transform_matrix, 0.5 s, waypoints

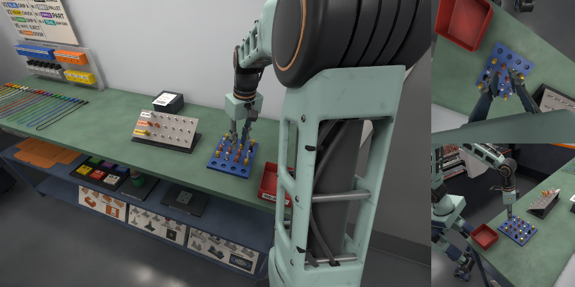R 500 -34 115, 3 -1 -100, -29 96 -1, 27. Base. Camera 3 123 562, 74 -11 -66, -15 -99 0
matrix: -0.955 -0.294 0.027 0.500 -0.295 0.956 -0.005 -0.034 -0.024 -0.013 -1.000 0.115; gripper: 0.027
base: 0.000 0.000 0.000

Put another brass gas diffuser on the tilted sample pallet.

matrix: -0.958 -0.286 0.003 0.484 -0.286 0.958 0.007 -0.066 -0.005 0.006 -1.000 0.079
